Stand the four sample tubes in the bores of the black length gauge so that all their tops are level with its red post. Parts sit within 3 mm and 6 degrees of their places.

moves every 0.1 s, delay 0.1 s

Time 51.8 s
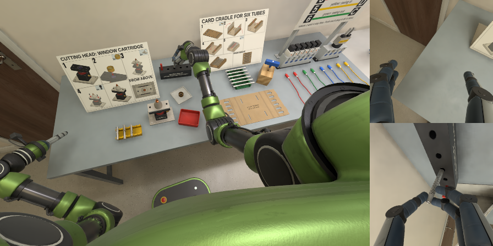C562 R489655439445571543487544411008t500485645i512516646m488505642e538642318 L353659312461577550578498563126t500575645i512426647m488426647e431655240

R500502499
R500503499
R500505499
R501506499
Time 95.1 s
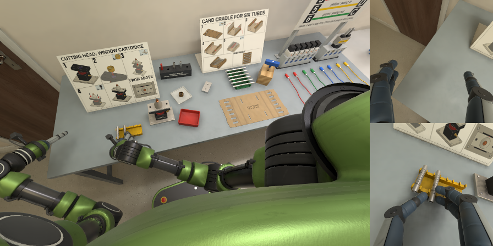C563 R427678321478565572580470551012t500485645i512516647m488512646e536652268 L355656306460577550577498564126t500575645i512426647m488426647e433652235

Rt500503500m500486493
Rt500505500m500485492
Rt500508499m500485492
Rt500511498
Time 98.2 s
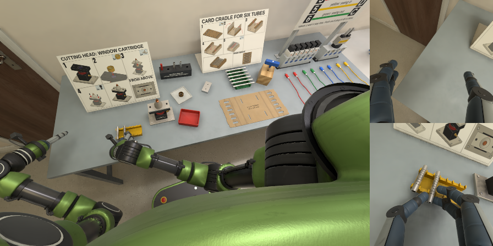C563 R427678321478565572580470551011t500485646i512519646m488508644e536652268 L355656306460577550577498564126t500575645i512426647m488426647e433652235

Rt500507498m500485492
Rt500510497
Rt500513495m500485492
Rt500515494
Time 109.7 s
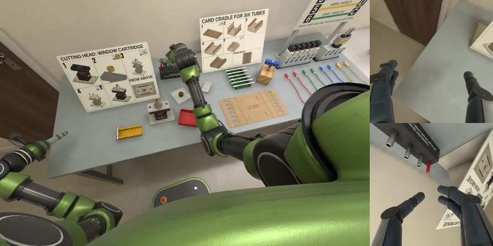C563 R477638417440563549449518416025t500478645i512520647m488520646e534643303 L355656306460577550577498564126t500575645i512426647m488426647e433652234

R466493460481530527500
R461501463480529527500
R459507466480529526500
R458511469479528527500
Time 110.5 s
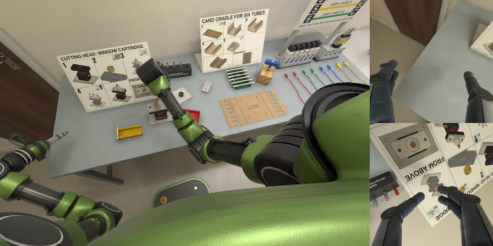C563 R453639394443552564420446474025t500478645i512520647m488520647e521642297 L355656306460577550577498564126t500575645i512426647m488426647e434652235

R463518471478527527500
R464518471478527527500
R466518470478526528500
R468518468478526528500
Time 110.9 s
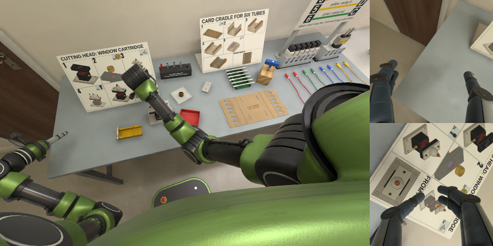C563 R440644384448551569439422513025t500478645i512520647m488520647e516640296 L355656306460577550577498564126t500575645i512426647m488426647e434652235

R470517466478526528500
R473516464478527527500
R476516462478527527500
R479515461478527527500
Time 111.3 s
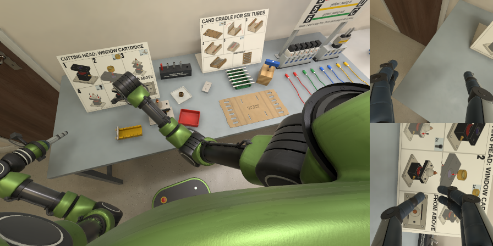C563 R429650374453553571476415547025t500478645i512520647m488520647e514640293 L355656306460577550577498564126t500575645i512426647m488426647e434652235

R481514460478528527500
R484512459479528527500
R487512458479528527500
R489511457480529527500
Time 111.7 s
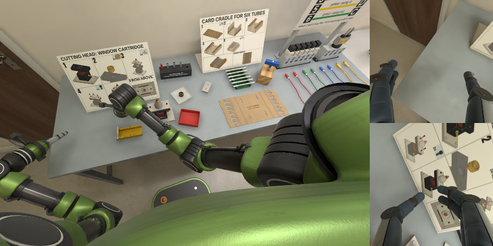C563 R421656359461558572525432569025t500478645i512520647m488520647e516643286 L355656306460577550577498564126t500575645i512426647m488426647e434652235

R491511457479529526500
R493512456480529526500
R494513453480529525500
R495518452483527522500
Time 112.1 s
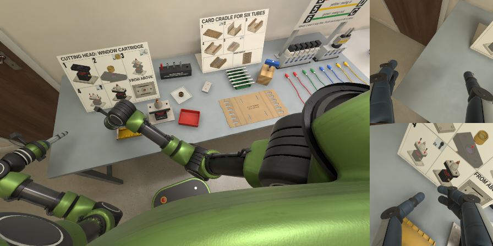C563 R418660345467563570565461566025t500478645i512520647m488520647e521647279 L355656306460577550577498564126t500575645i512426647m488426647e434652235

R496523455487521517500
R497526464492513511500
R499524478496506506500
R500518490
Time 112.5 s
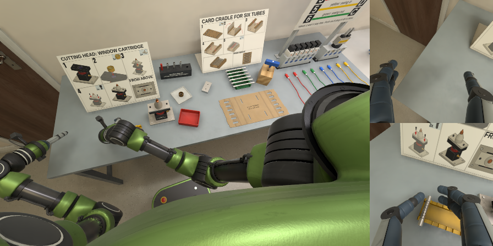C563 R416667332471567568583483553025t500478645i512520647m488520647e525649274 L355656306460577550577498564126t500575645i512426647m488426647e434652235

R501511497
hold
R501501499500500500500
hold
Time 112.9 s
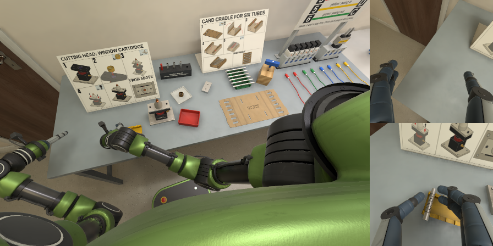C563 R416672330470568567584485552025t500478645i512520647m488520647e527649273 L355656306460577550577498564126t500575645i512426647m488426647e434652235

hold
R501502499t500503500i500497500m500497500
R502505499t500503499i500498499m500498499
R502510498t500510497i500493498m500492498
R502513498500501500500t500502500i500499500m500498500
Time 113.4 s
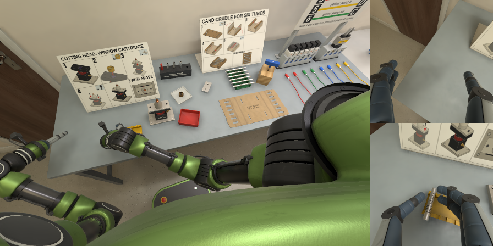C563 R416673329471568567584485552022t500480645i512519646m488519647e527649273 L355656306460577550577498564126t500575645i512426647m488426647e434652235

R501513498t500508497i500494498m500493498
R501511499t500498502i500500501m500501501
Rt500504499i500497499m500496499
Rt500496502i500503501m500503501
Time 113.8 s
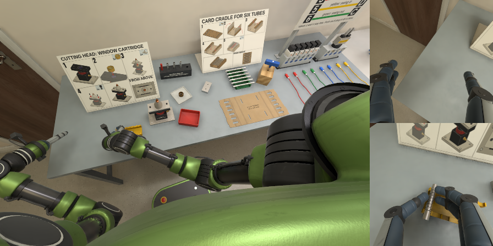C563 R416677329471568568585485551012t500486644i512515645m488514645e528650272 L355656306460577550577498564126t500575645i512426647m488426647e434652235

Ri500502501m500502501
hold
hold
Rt500504500i500496500m500496500
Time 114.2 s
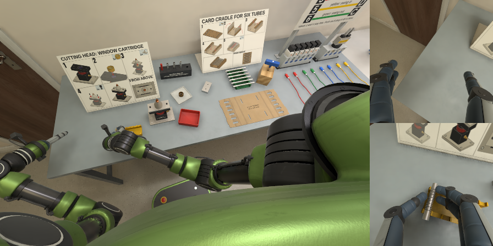C563 R416678329471568568585485551016t500483645i512517646m488516646e528650272 L355656306460577550577498564126t500575645i512426647m488426647e434652235

Rm500495500
Rt500505500i500495500
Rt500501500i500499500m500499500
Rt500504498i500497499m500497499
Rt500507497i500495498m500494498
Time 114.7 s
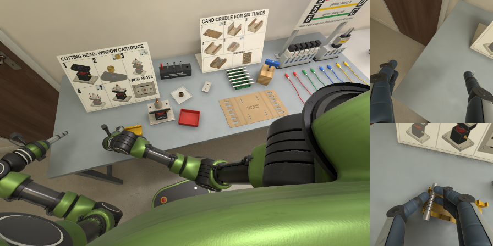C563 R416678329471568568585485551008t500487645i512512646m488512647e528650272 L355656306460577550577498564126t500575645i512426647m488426647e434652235

R501499499t500508497
R502497497t500506498i500496499m500494498
R502496495i500496499m500494498
R503497493t500505498m500492497
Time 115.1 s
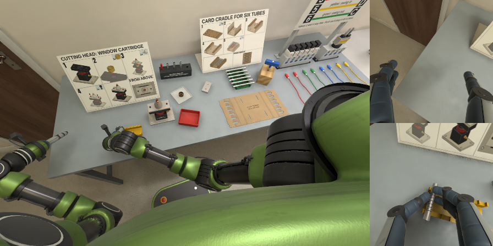C563 R416678329471568568585485551004t500490644i512509645m488511647e528650272 L355656306460577550577498564126t500575645i512426647m488426647e434652235

R503499493i500499500
R502501495i500499500
R502502497t500504499
Rm500493497
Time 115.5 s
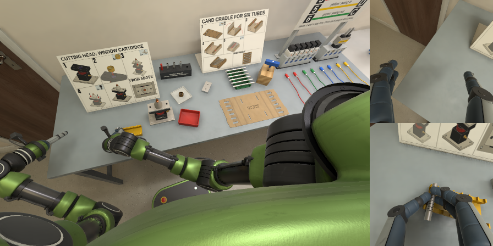C563 R417677327471568568585485551002t500490644i512507645m488512647e529650272 L355656306460577550577498564126t500575645i512426647m488426647e434652235

Rt500503499i500501500
Rt500503499m500494498
Rt500502499m500495498
Rt500502500i500502501
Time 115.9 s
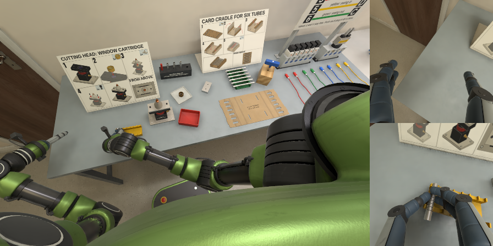C563 R417678327471568568585485551002t500490644i512507644m488511647e529650272 L355656306460577550577498564126t500575645i512426647m488426647e434652235

Rt500501500m500496499
R501498499t500501500i500501501m500499500
R501497499t500500499i500501500m500501500
R501494499t500498500i500502500m500502500
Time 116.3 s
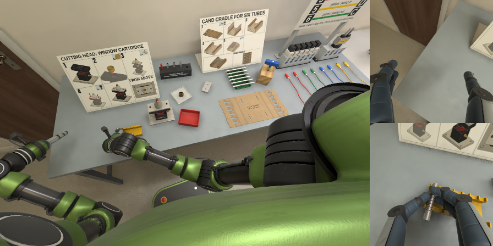C563 R417678327471568568585485551003t500489645i512507645m488512647e529650272 L355656306460577550577498564126t500575645i512426647m488426647e434652235

R501492498500500499500t500497500i500504500m500503500
R502490491502500496500t500497500m500503500
R503492484505500493500t500497500i500505501
R504498478506500490500t500497500i500505501
